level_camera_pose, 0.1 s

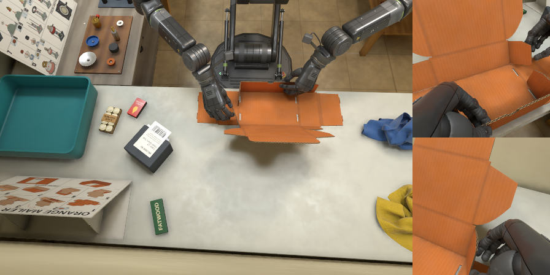R 48 881 464, 49 87 0, 1 -1 -100, 20, tips 15 30 124, 21 65 125, 4 64 125, -12 64 122, -28 67 109. L 249 886 566, -53 80 28, 15 -24 96, 0, tips 16 -39 124, 21 -51 125, 5 -52 125, -12 -52 121, -27 -50 109. Base. Camera 1709, -4 93 38, 100 4 0
R512720366549587500501499400020t500500500i500500500m500500500r500500500l500500500 L562722391447580528515476596000t500500500i500500500m500500500r500500500l500500500 B500500500

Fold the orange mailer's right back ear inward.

R523721365537592489495491401020i500498500r500501500 L562722392447580529515475596000t507461478i497520490m500509496r501505497
